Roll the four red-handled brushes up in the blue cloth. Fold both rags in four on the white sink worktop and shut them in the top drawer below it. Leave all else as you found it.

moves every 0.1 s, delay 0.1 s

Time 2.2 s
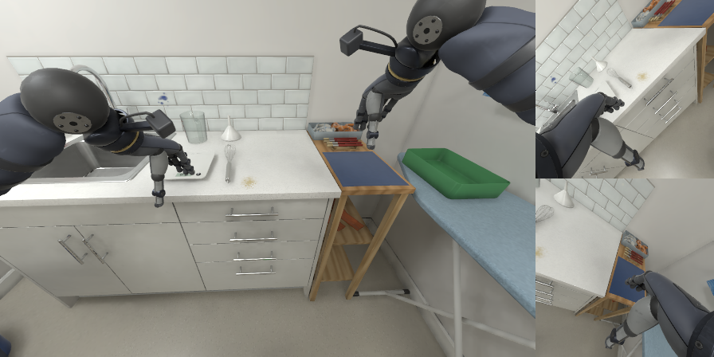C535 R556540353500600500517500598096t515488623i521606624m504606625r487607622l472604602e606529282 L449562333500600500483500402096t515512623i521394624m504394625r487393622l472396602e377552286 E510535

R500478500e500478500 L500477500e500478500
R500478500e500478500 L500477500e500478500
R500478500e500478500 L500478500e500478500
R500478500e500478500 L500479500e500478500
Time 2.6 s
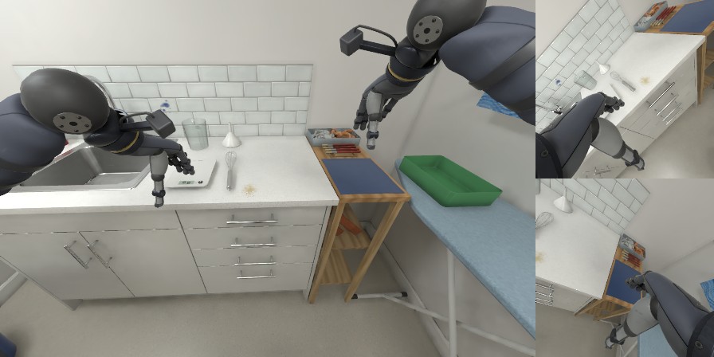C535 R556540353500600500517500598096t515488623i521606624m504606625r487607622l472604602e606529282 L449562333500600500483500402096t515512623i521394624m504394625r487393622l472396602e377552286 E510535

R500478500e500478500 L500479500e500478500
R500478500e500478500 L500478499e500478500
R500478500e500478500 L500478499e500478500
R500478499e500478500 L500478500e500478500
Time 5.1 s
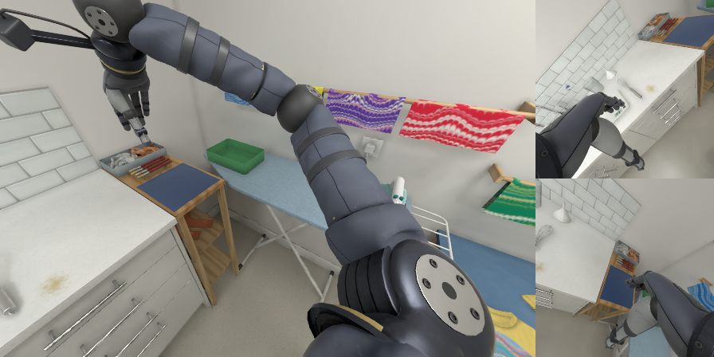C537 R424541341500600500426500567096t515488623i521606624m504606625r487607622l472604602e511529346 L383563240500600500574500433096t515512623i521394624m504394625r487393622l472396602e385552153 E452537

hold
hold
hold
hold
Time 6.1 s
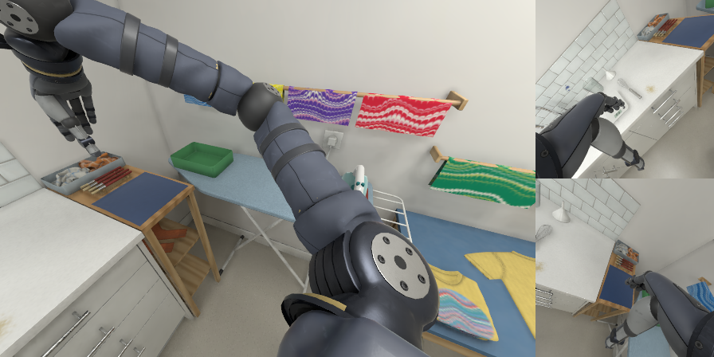C537 R411541331500600500419500558096t515488623i521606624m504606625r487607622l472604602e496529347 L382563226500600500582500442096t515512623i521394624m504394625r487393622l472396602e394552141 E446537

R500501503 B514499459
L500500503 B517499451
R501500502 B521499444
B523499437
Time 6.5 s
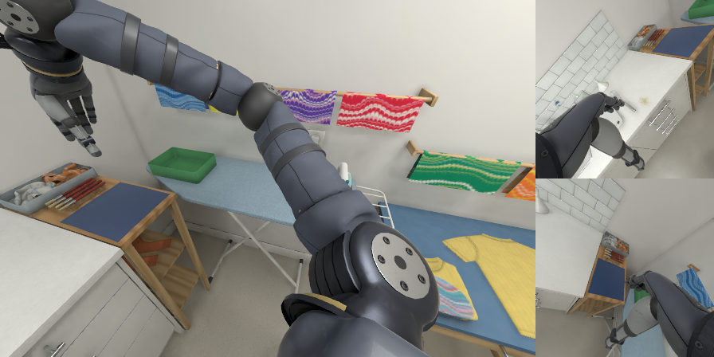C537 R411541331500600500419500558096t515488623i521606624m504606625r487607622l472604602e497529347 L382563226500600500581500442096t515512623i521394624m504394625r487393622l472396602e394552141 E446537

B525498430
L500500502 B526498426
R502500502 B528498423
B529498421
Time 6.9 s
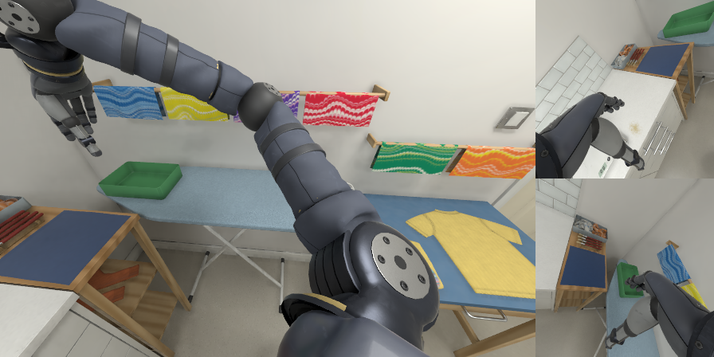C537 R411541332500600500419500558096t515488623i521606624m504606625r487607622l472604602e500529348 L382563227500600500581500442096t515512623i521394624m504394625r487393622l472396602e390552145 E446537

B529498419
B529498419
B529498420
B528498423
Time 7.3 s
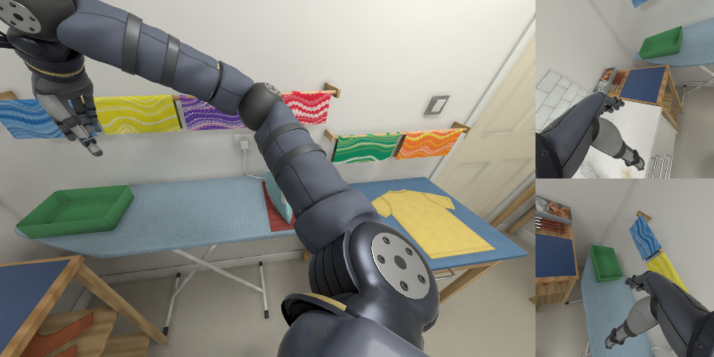C537 R411541332500600500419500558096t515488623i521606624m504606625r487607622l472604602e497529347 L382563227500600500581500442096t515512623i521394624m504394625r487393622l472396602e394552141 E446537

B526498427
B524498432
B522498439
B520498446
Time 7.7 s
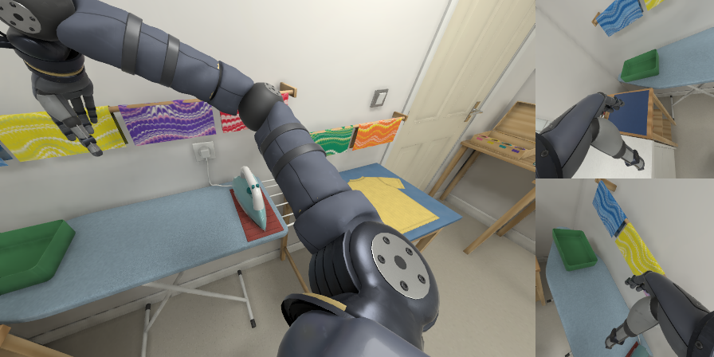C537 R411541332500600500419500558096t515488623i521606624m504606625r487607622l472604602e497529347 L382563226500600500581500442096t515512623i521394624m504394625r487393622l472396602e394552141 E446537

B517499454
R500500498 B514499463
L501500498 B510499471
R500499498 L501499497 B507499480
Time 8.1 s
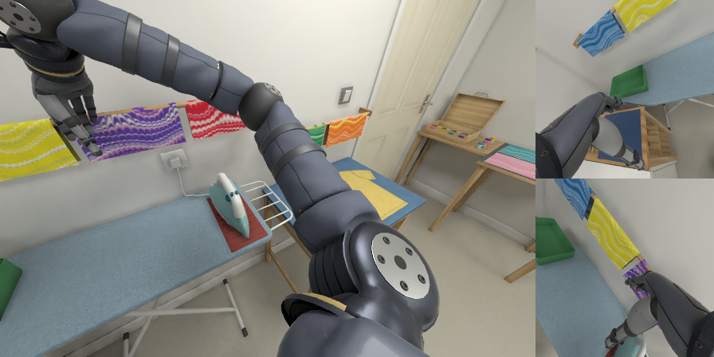C537 R411541332500600500419500558096t515488623i521606624m504606625r487607622l472604602e497529346 L382563226500600500581500442096t515512623i521394624m504394625r487393622l472396602e394552141 E446537

B503499490
R500499498 B502499500
L500500498 B502499509
B505499518
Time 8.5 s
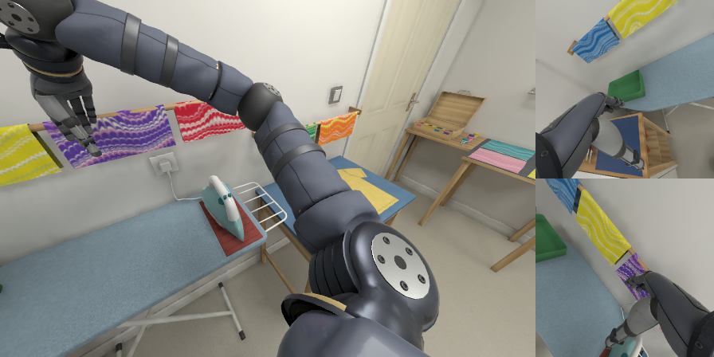C537 R411541331500600500419500558096t515488623i521606624m504606625r487607622l472604602e497529346 L382563226500600500581500442096t515512623i521394624m504394625r487393622l472396602e394552140 E446537

B508500528
R498500500 L499501500 B511500536
L499501499 B512500545
R498500498 B514500552
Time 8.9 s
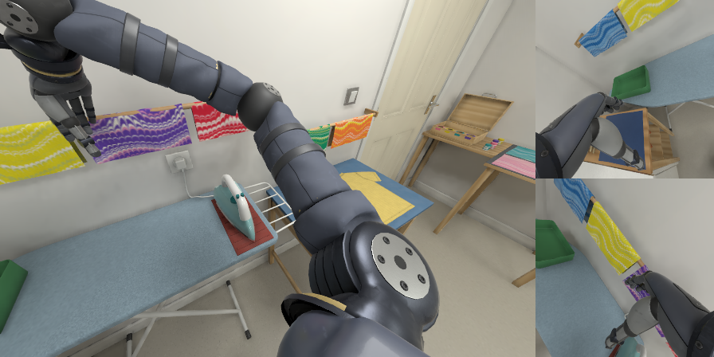C537 R411541331500600500419500558096t515488623i521606624m504606625r487607622l472604602e496529346 L382563226500600500582500442096t515512623i521394624m504394625r487393622l472396602e394552140 E446537

B517500559
B519501565
L499500500 B520501572
B521501577
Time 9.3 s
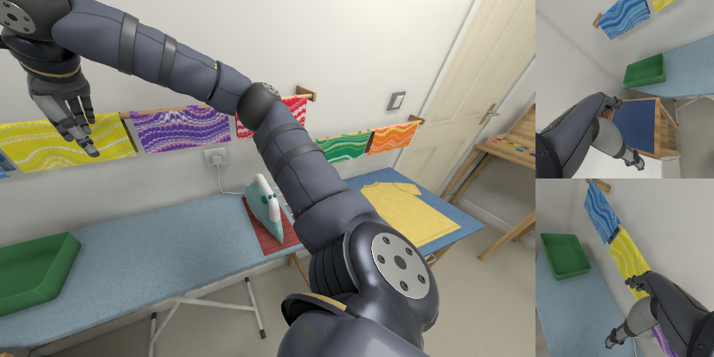C537 R410540331500600500419500558096t515488623i521606624m504606625r487607622l472604602e496529347 L382563226500600500582500442096t515512623i521394624m504394625r487393622l472396602e394552140 E446537

B523501581
R500499498 B524502586
L500500499 B524502589
B525502589
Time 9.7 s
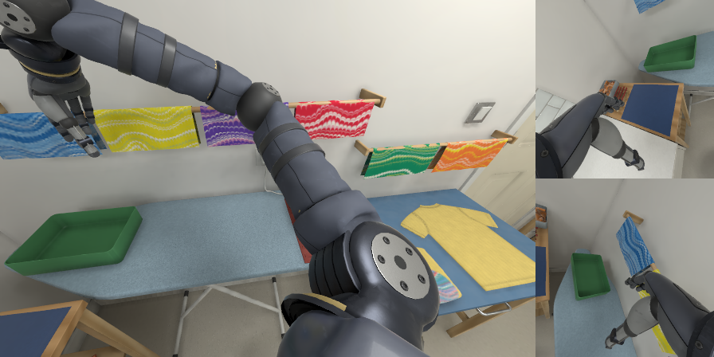C537 R410541331500600500419500558096t515488623i521606624m504606625r487607622l472604602e496529346 L382563225500600500581500442096t515512623i521394624m504394625r487393622l472396602e394552140 E446537

B525502588
B525502588
B524502586
B524502583
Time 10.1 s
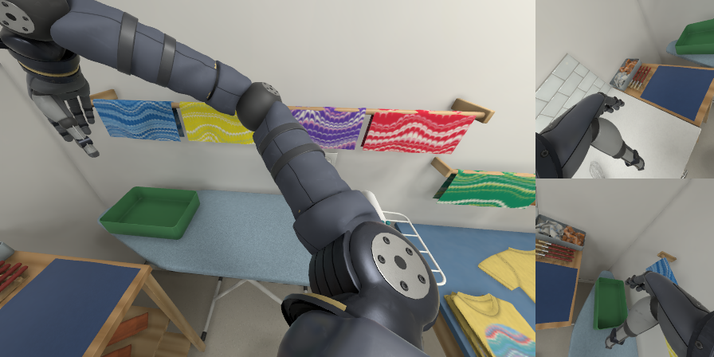C537 R410541331500600500419500558096t515488623i521606624m504606625r487607622l472604602e491529346 L382563225500600500581500442096t515512623i521394624m504394625r487393622l472396602e396552137 E446537

B523502580
B521502576
B520502570
B518502563
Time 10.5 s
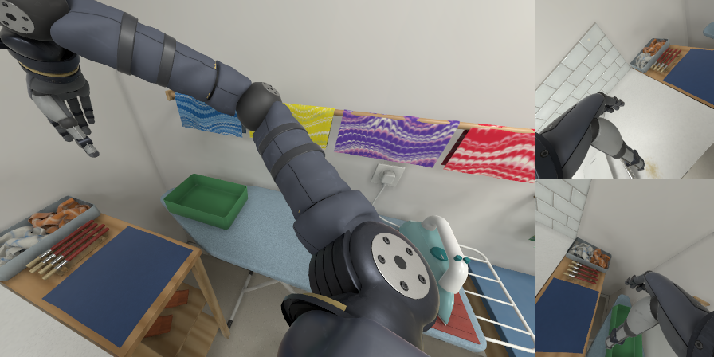C537 R410541331500600500419500558096t515488623i521606624m504606625r487607622l472604602e492529346 L382563225500600500581500442096t515512623i521394624m504394625r487393622l472396602e396552137 E446537

B516502555
R502500501 L501500501 B514501548
B513501540
B510501532
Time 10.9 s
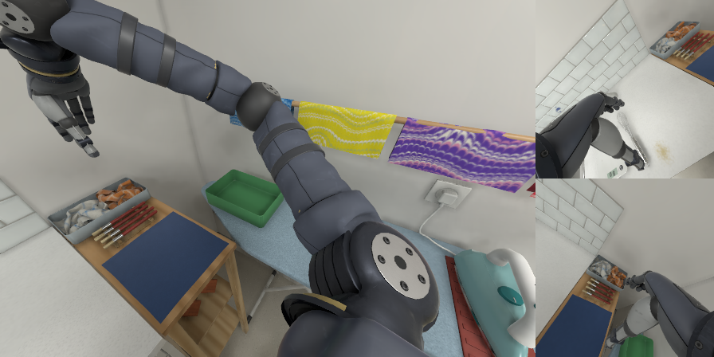C537 R411541331500600500419500558096t515488623i521606624m504606625r487607622l472604602e497529346 L382563226500600500582500442096t515512623i521394624m504394625r487393622l472396602e395552140 E446537

B507501524
L501499500 B505501515
R503499501 L502499501 B502501507
hold
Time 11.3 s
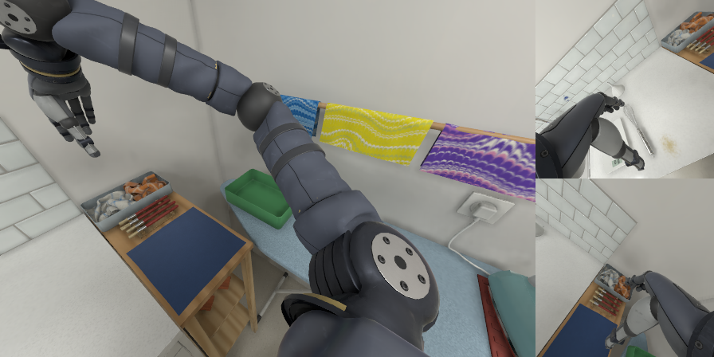C537 R411541331500600500419500558096t515488623i521606624m504606625r487607622l472604602e497529347 L382563226500600500581500442096t515512623i521394624m504394625r487393622l472396602e395552140 E446537

hold
hold
hold
R499500499
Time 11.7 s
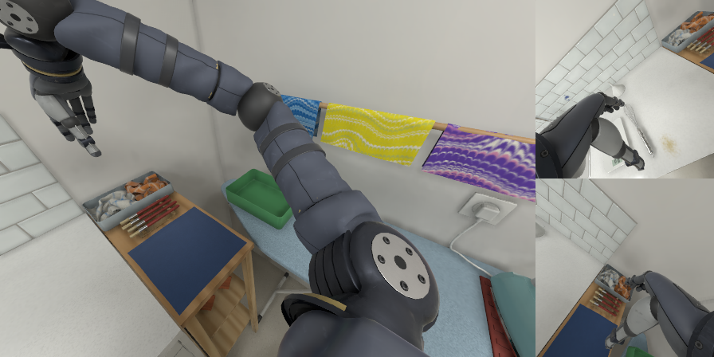C537 R411541331500600500419500558096t515488623i521606624m504606625r487607622l472604602e496529347 L382563226500600500582500442096t515512623i521394624m504394625r487393622l472396602e394552140 E446537

hold
hold
hold
B500500500 E505502
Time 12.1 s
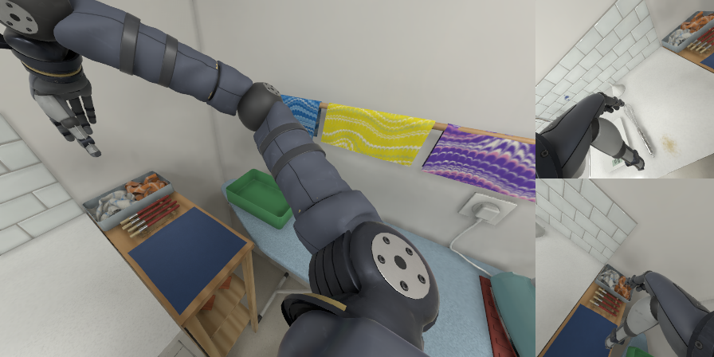C537 R411541331500600500419500558096t515488623i521606624m504606625r487607622l472604602e497529347 L382563226500600500581500442096t515512623i521394624m504394625r487393622l472396602e394552140 E446537

E527507
E558515
E589522
E606527
